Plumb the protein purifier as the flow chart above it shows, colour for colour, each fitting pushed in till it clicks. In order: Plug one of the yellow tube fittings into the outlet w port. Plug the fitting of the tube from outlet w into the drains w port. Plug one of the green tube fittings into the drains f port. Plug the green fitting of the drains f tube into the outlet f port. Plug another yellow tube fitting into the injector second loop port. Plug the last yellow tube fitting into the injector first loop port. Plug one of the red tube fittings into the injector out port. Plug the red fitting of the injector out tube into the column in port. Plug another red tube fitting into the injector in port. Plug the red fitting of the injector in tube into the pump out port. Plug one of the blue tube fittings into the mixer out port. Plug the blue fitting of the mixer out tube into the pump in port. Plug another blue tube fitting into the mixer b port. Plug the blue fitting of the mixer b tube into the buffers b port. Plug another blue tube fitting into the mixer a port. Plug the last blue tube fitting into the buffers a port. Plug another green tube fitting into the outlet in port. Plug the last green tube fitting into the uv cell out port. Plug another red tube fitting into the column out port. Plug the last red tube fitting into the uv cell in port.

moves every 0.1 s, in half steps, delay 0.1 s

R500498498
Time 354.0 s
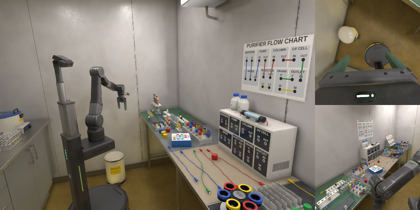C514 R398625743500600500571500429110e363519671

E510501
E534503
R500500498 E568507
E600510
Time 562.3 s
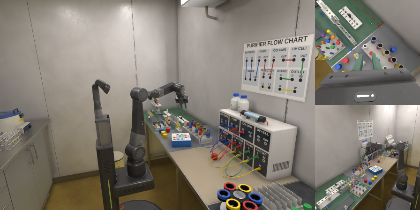C514 R555607665522583551594496466026e464558583

R440498612502468501500
R440498612502468501500
R440500610502468499500
R444500605504470499500
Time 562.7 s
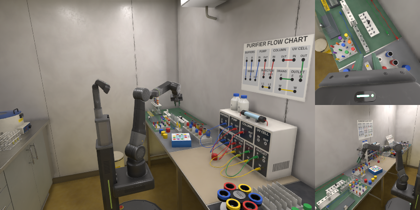C514 R542607689510583555599495489026e467560592

R452498588504474499500
R465498567502480499500
R477498539502486501500
R486498519
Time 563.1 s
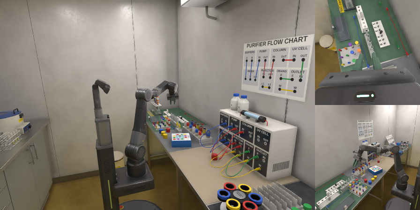C514 R532607707501582557600494507026e470563603

hold
hold
hold
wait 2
R504498495
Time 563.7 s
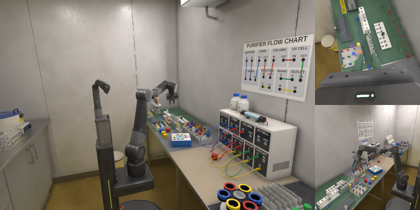C514 R531607708499582557600495508026e471564604

hold
hold
hold
B500501500
B500507500
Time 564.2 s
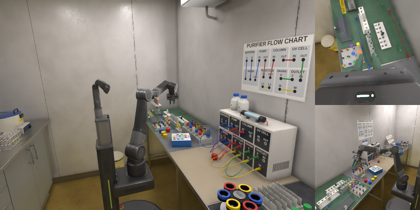C514 R532607708499582557600495508026e471564604

B500516500
B501527500
B501537500
B501546500
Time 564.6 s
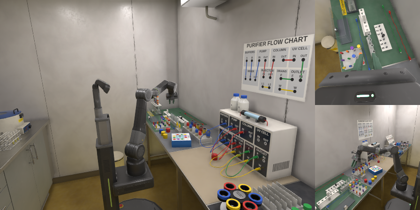C514 R530607715499582558600495508026e468564614

B501553500
B501559501
B501564501
B502567500
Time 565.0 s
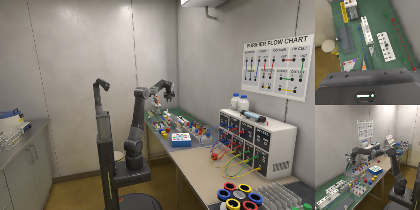C514 R525607735499582558600495508026e463564632

B502568500
B502568500
B501567500
B501564500
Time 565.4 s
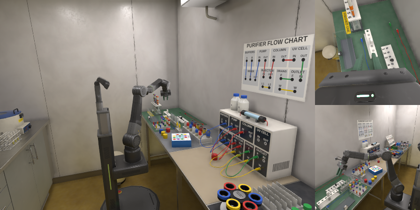C514 R517607764499582557600495508026e456564660

B501559501
B502553501
B501545500
B501536500
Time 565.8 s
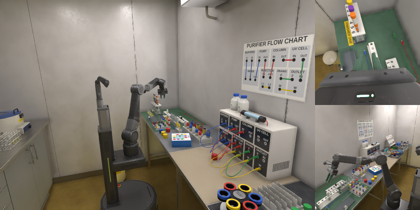C514 R510607789499582557600495508026e449564685

B500527500
B500517500
hold
hold
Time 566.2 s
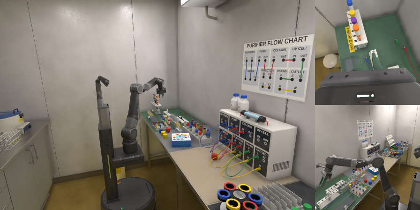C514 R506607801499582557600495508026e445564697

hold
hold
hold
hold
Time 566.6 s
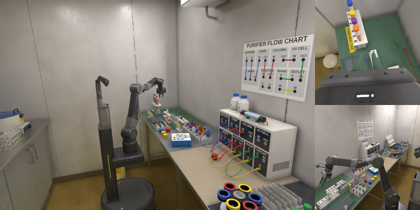C514 R507607801499582557600495508026e445564697

hold
R499516498498500501503
R497538497496502501500
R494568498493502502500
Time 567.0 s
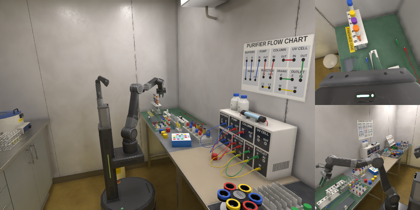C514 R506609801499582557600496508026e446564697

R492592498493504504500
R494610500492504506500
R494614498493502504500
R497612497495502503500
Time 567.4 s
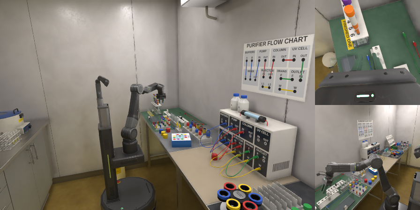C514 R505631801498586552600499506029e447566701

R497604497
R499584498498500499500
R499564498
R499538498
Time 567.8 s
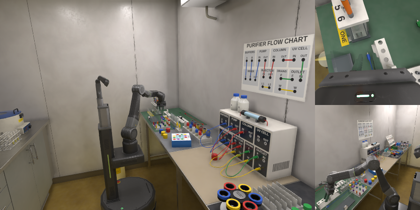C514 R505650801497587550600500505029e449568705

R499518498
R499504498
R499500498
hold
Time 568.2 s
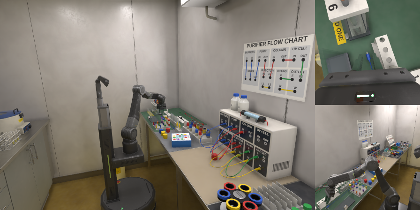C514 R505656801497587550600500505029e450569707

hold
R499510498
R499526496
R499540496
R501546496
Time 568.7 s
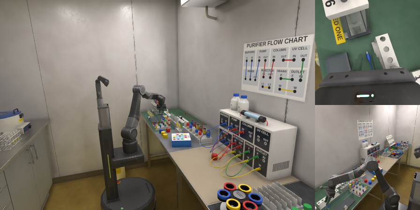C514 R505659801497587550600500505029e451569707

R501544496
R499534496
R499520496502500501500
R499510498
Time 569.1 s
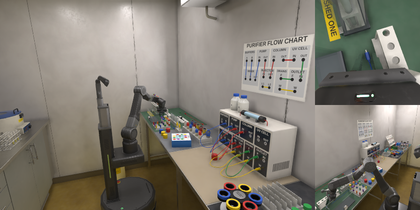C514 R505668801497587550600500505029e453571710

hold
hold
R499498498500500500471
hold
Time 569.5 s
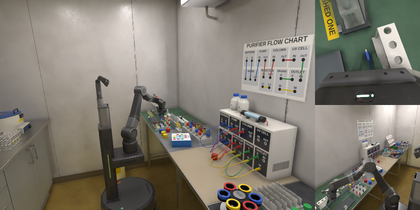C514 R505669801497586550600500505029e453571711

hold
hold
hold
hold
R501486498
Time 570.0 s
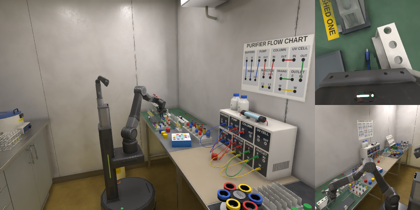C514 R505669801497586550600500505013e453571711

R501470498
R499446498
R499430498
R499412498
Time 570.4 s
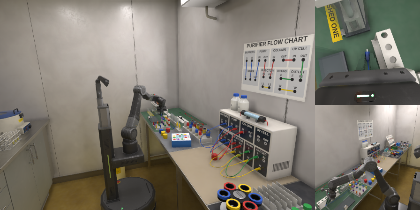C514 R505662801497586550600500505013e452570709

R499402498500502500500
R499396496502504501500
R500394492504508499500
R504396485509518498500
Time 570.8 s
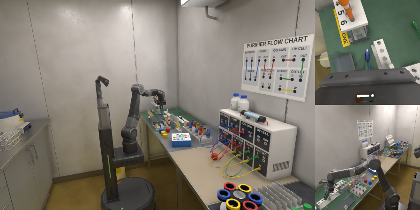C514 R505641800498586551600500503013e448567703

R509398476515530500500
R514402466521540498500
R516406459524548494500
R514406456525552492500
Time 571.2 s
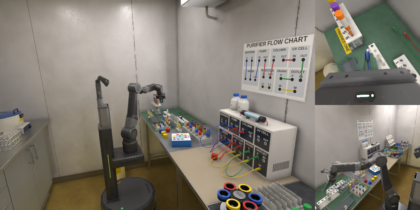C514 R508620795513579560598500479013e442561692

R516408457524554490500
R518408457523554486500
R518408457523554484500
R519408455521556483500
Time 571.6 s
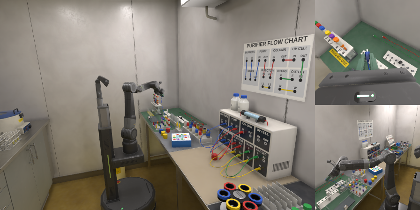C514 R512597785547564560579500439013e430557675

R519408455520556481500
R520408458517554478500
R520406460515552477500
R519402462513548477500
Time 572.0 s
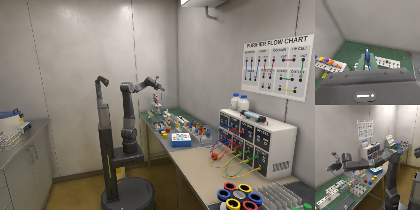C514 R516580777574550546553499415013e428557671

R516398467510542478500
R513390477507530481500
R508384486505518483500
R503376490504510485500
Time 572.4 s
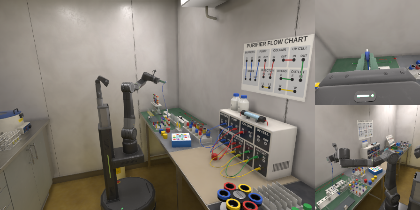C514 R519557771590535527529500404013e429557675

R502374492503504488500
R505384483503500490500
R507402469
R511428439
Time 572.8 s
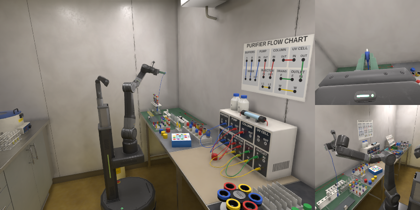C514 R519532769593528525526500403013e431558681

R516454413
R521476388499500502500
R525492376
R526498372499502504500
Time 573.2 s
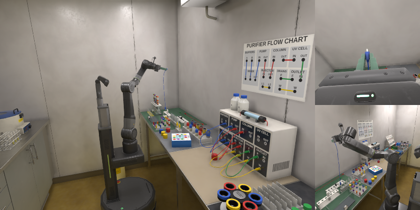C514 R524524746593528525526500404013e427557668

R524500372499502504500
R523500374498500506500
R524500372
R526500372499502504500
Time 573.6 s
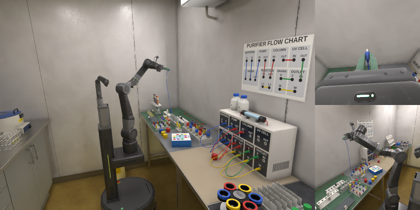C514 R529524722592531525527500404013e421557658

R526500372499502504500
R525500374498502506500
R525498374498502506500
R526500372
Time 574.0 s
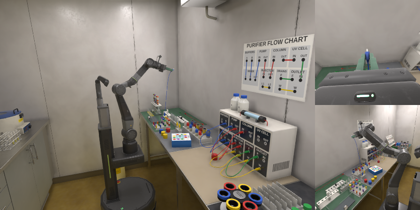C514 R536524691591534525526500403013e411558656

R526500372499500504500
R526500372498500506500
R528500373498502506500
R529500373499502504500
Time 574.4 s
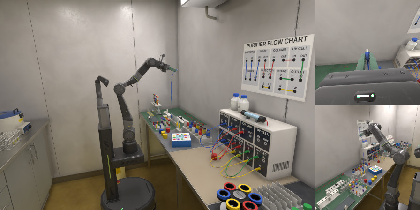C514 R540524667590537525527500404013e413557662

R527500375499502504500
R525500376499502504500
R523500382499500504500
R520500400499500504500
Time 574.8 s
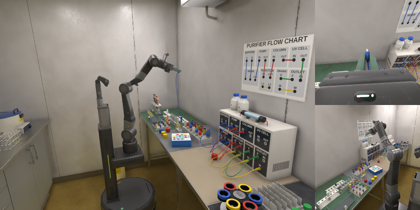C514 R547524637588540524526500403013e431557661

R516500421
R509498453
R504498478
hold
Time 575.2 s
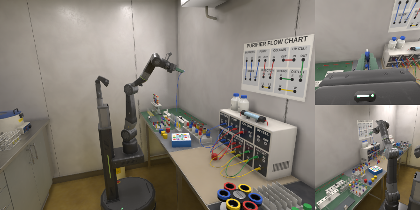C514 R550524625588541524526500403013e439558657

R499500502
hold
hold
hold
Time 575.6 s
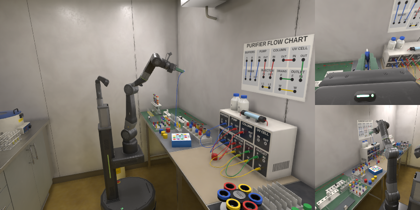C514 R550524625588541524526500403013e439558656

hold
R498500506
hold
hold
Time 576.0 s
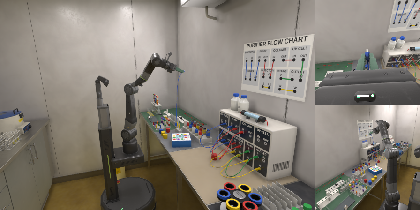C514 R550524626588541524526500403013e439558656

hold
hold
hold
hold
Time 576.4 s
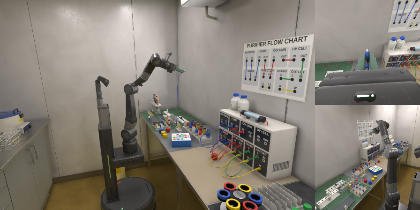C514 R550524626588541524526500403013e439558656

hold
hold
hold
hold
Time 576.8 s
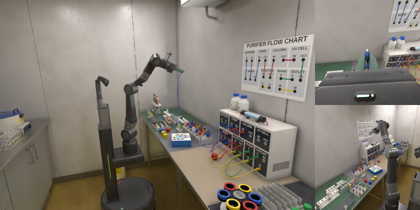C514 R550524626588541524526500403013e439558656

B500498500
B500491500
B500480500
B499468500
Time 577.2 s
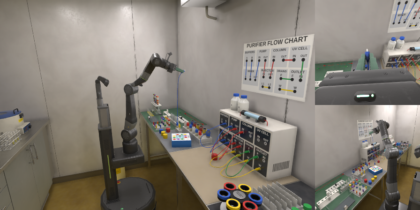C514 R550524623588541523526500403013e440558653

B499457500
B499449500
R501500498 B499442500
B499437500
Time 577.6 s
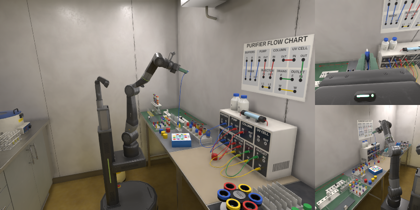C514 R555524605588541524526500403013e444558639

B499435500
B499434501
B499436501
B499440500
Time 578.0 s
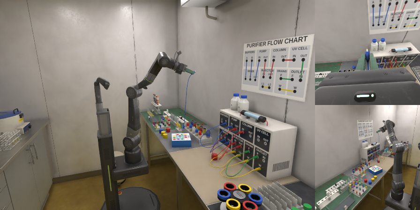C514 R563524578588541524526500403013e451558612

B498447500
B499455500
B499464500
B500475500
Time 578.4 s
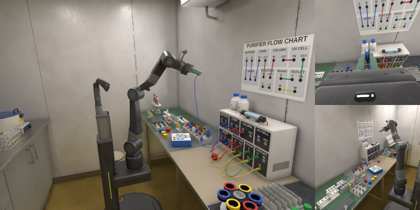C514 R569524557588541524526500403013e457558589

B500486500
hold
hold
hold
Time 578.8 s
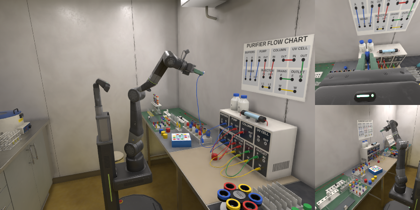C514 R570524552588541524526500403013e459558582

hold
hold
hold
hold
